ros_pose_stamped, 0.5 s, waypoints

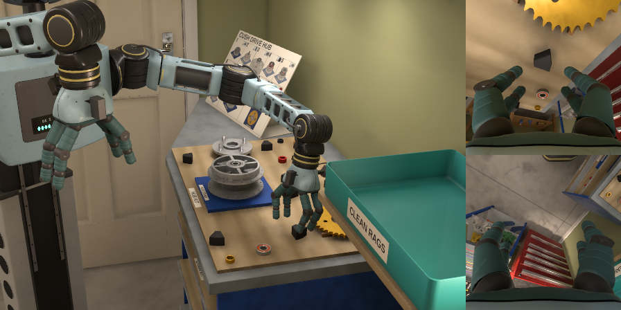R 561 -191 372, 0 0 -100, 0 100 0, 112, tips 19 -66 131, 19 66 131, -19 66 131, -19 -66 131. L 561 324 63, -2 -21 -98, 100 -9 0, 62, tips 18 39 131, 19 -39 131, -19 -38 131, -19 39 131. Base. Camera 1347 -639 785, -65 64 -41, 70 72 0
right_pose: {position: {x: 0.5606, y: -0.1915, z: 0.3720}, orientation: {x: 0.000, y: -1.000, z: 0.001, w: 0.001}}
right_gripper: {position: 0.1117}
right_thumb: {thumb_x: 0.0186, thumb_y: -0.0659, thumb_z: 0.1312}
right_index: {index_x: 0.0186, index_y: 0.0657, index_z: 0.1312}
right_middle: {middle_x: -0.0186, middle_y: 0.0657, middle_z: 0.1312}
right_ring: {ring_x: -0.0186, ring_y: -0.0657, ring_z: 0.1312}
left_pose: {position: {x: 0.5605, y: 0.3237, z: 0.0627}, orientation: {x: 0.735, y: 0.670, z: -0.077, w: 0.072}}
left_gripper: {position: 0.0617}
left_thumb: {thumb_x: 0.0181, thumb_y: 0.0389, thumb_z: 0.1313}
left_index: {index_x: 0.0186, index_y: -0.0390, index_z: 0.1312}
left_middle: {middle_x: -0.0186, middle_y: -0.0384, middle_z: 0.1311}
left_ring: {ring_x: -0.0186, ring_y: 0.0387, ring_z: 0.1311}
base: {forward: 0.0000, left: 0.0000, turn_left: 0.000}

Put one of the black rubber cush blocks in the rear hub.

right_pose: {position: {x: 0.5606, y: -0.1916, z: 0.3719}, orientation: {x: 0.000, y: -1.000, z: 0.000, w: 0.001}}
left_pose: {position: {x: 0.5596, y: 0.3254, z: 0.0389}, orientation: {x: 0.735, y: 0.670, z: -0.077, w: 0.072}}
left_gripper: {position: 0.0211}
left_thumb: {thumb_x: 0.0181, thumb_y: 0.0192, thumb_z: 0.1314}
left_index: {index_x: 0.0186, index_y: -0.0197, index_z: 0.1314}
left_middle: {middle_x: -0.0186, middle_y: -0.0201, middle_z: 0.1313}
left_ring: {ring_x: -0.0186, ring_y: 0.0204, ring_z: 0.1312}
